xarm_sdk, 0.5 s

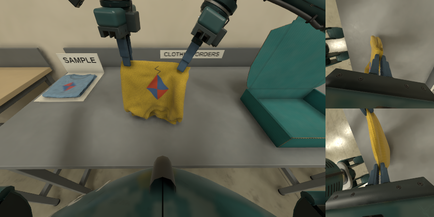R 417 -55 240, -9 45 -89, 96 -19 -20, 7. L 449 104 243, 4 2 -100, 98 -21 3, 6. Base. Head 0 45. Camera 111 0 380, 71 0 -71, 0 -100 0
right.set_servo_cartesian([417.0, -54.8, 240.4, -167.5, -24.3, 73.5])
right.set_gripper_position(51)
left.set_servo_cartesian([449.1, 103.6, 242.5, 178.2, -1.6, 78.2])
left.set_gripper_position(49)
base.move(0.0, 0.0, 0.0)
head.move(0.0, 45.1)

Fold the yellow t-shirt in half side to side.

right.set_servo_cartesian([417.3, -55.2, 240.6, -167.5, -24.3, 73.4])
right.set_gripper_position(41)
left.set_servo_cartesian([449.1, 103.8, 242.6, 178.1, -1.7, 78.1])
left.set_gripper_position(44)
base.move(-0.1, -0.1, 0.0)
